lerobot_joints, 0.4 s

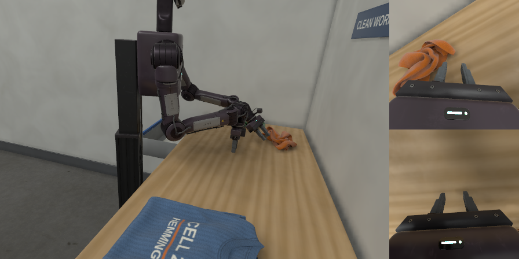R joints 3 -6 -19 97 -23 -103 -117, 432 -47 851, 0 -1 -100, 36 93 -1, 44. L joints 25 24 -36 80 -25 -33 12, 649 92 869, 66 -34 -67, -69 -64 -35, 34. Torso joints 800. Base. Camera 112 -1152 1372, 9 93 -36, 100 -7 7
{"right_j1.pos": 3.4, "right_j2.pos": -6.2, "right_j3.pos": -19.0, "right_j4.pos": 96.8, "right_j5.pos": -23.0, "right_j6.pos": -103.0, "right_j7.pos": -117.1, "right_grip.pos": 40, "left_j1.pos": 25.0, "left_j2.pos": 24.2, "left_j3.pos": -36.3, "left_j4.pos": 79.7, "left_j5.pos": -24.8, "left_j6.pos": -32.6, "left_j7.pos": 12.2, "left_grip.pos": 31, "t1.pos": 800.0, "forward.pos": 0.0, "left.pos": 0.0, "turn_left.pos": 0.0}

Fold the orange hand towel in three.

{"right_j1.pos": 3.4, "right_j2.pos": -6.2, "right_j3.pos": -19.0, "right_j4.pos": 96.8, "right_j5.pos": -23.0, "right_j6.pos": -103.0, "right_j7.pos": -117.1, "right_grip.pos": 40, "left_j1.pos": 29.0, "left_j2.pos": 26.1, "left_j3.pos": -44.5, "left_j4.pos": 78.2, "left_j5.pos": -19.9, "left_j6.pos": -31.0, "left_j7.pos": -1.0, "left_grip.pos": 31, "t1.pos": 800.0, "forward.pos": -0.2, "left.pos": 0.2, "turn_left.pos": 0.0}
